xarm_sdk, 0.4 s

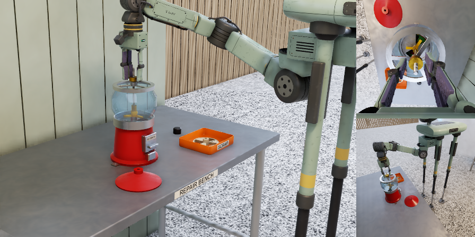R 717 230 303, 0 0 -100, 100 6 0, 39. Base. Camera -368 1381 645, 58 -76 -30, -79 -62 2
arm.set_servo_cartesian([716.9, 229.7, 303.4, -179.9, -0.1, 93.2])
arm.set_gripper_position(277)
base.move(0.0, 0.0, 0.0)

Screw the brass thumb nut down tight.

arm.set_servo_cartesian([717.1, 228.8, 302.6, -179.9, 0.0, 147.7])
base.move(-0.1, 0.0, 0.0)
